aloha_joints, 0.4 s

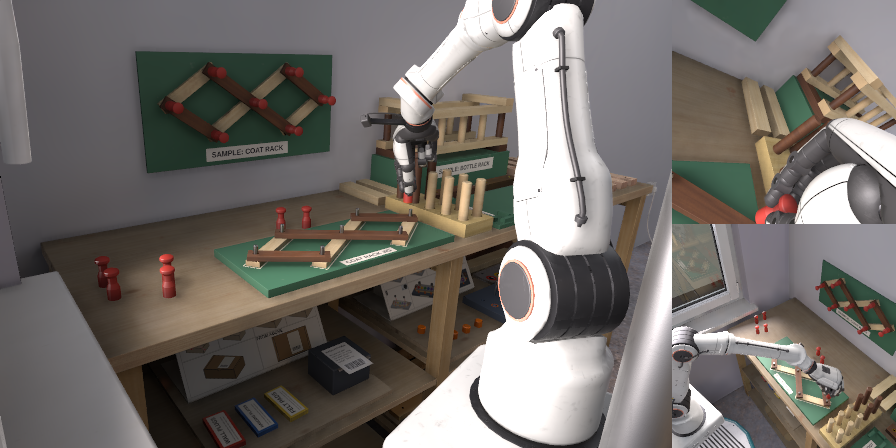R joints 39 16 100 -44 32 30, 551 -459 117, -5 -16 -99, 60 -79 10, 3, tips 21 53 176, 34 76 178, 9 79 178, -15 61 79, -31 60 72. Torso joints 371. Base. Camera -71 601 444, 59 -74 -34, -77 -63 3
[0.673, 0.277, 1.751, -0.766, 0.558, 0.528, 0.02, 0.021, 0.053, 0.176, 0.034, 0.076, 0.178, 0.009, 0.079, 0.178, -0.015, 0.061, 0.079, -0.031, 0.060, 0.072, 0.371, 0.000, 0.000, 0.000]

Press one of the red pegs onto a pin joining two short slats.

[0.686, 0.266, 1.781, -0.769, 0.543, 0.532, 0.00, 0.022, 0.069, 0.171, 0.032, 0.069, 0.176, 0.008, 0.069, 0.174, -0.015, 0.061, 0.079, -0.031, 0.060, 0.072, 0.371, 0.000, 0.000, 0.000]
